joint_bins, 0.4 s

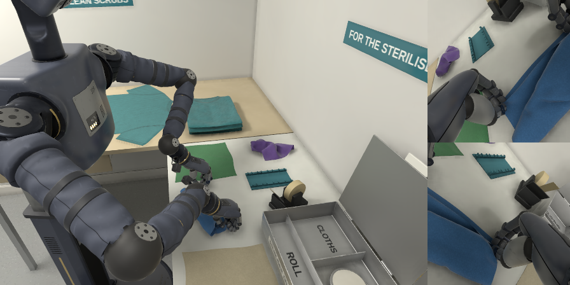R joints 68 31 -109 101 26 -44 66, 483 -36 864, 0 0 -100, 82 58 -1, 0, tips 15 40 123, 21 54 124, 4 57 124, -13 53 122, -28 56 109. L joints 63 39 -116 123 12 -85 119, 386 142 864, -1 -1 -100, -97 -23 1, 0, tips 16 -40 123, 21 -54 124, 4 -56 125, -13 -52 122, -27 -54 109. Torso joints 812. Base. Camera 496 -663 1611, -6 83 -56, 100 6 -1

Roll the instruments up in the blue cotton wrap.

128 128 128 128 128 128 128 0 128 128 128 128 127 128 128 127 128 128 127 128 129 127 128 128 128 128 128 128 128 128 0 128 127 128 128 129 128 128 129 128 128 129 128 128 129 128 128 128 128 128
